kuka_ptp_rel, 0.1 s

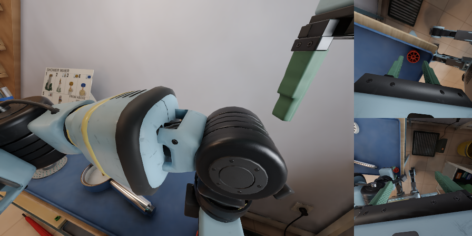R joints 170 40 -81 101 -47 115 -106, 387 -192 286, 0 0 -100, 0 -100 0, 110. L joints 139 3 -82 110 105 -94 8, 349 -57 50, 0 1 -100, -98 18 0, 50. Torso joints 240. Base. Camera 255 0 346, 88 0 -48, 0 -100 0

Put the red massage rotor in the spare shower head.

L: PTP_REL {A1 -0.20, A2 -0.01, A3 -0.20, A4 0.09, A5 -0.25, A6 0.14, A7 0.04}
